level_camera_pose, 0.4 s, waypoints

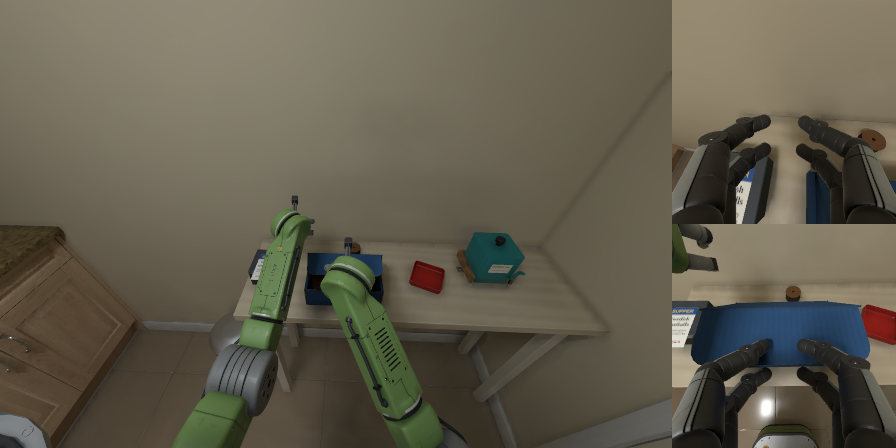R 28 535 429, 3 74 67, 100 0 -4, 30, tips 19 -23 146, 18 23 146, -18 23 146, -18 -23 147. L -134 536 636, -11 63 77, 99 10 6, 30, tips 19 23 146, 18 -23 147, -18 -23 147, -18 23 146. Base. Camera 732, 0 64 77, 100 0 0
R507634357503574567600500496030t500500500i500500500m500500500r500500500 L466634409489563577599510506030t500500500i500500500m500500500r500500500 B500500500

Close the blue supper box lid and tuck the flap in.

R507634357503574567600500496031i500500501r500501500 L486641418515574566599490489029
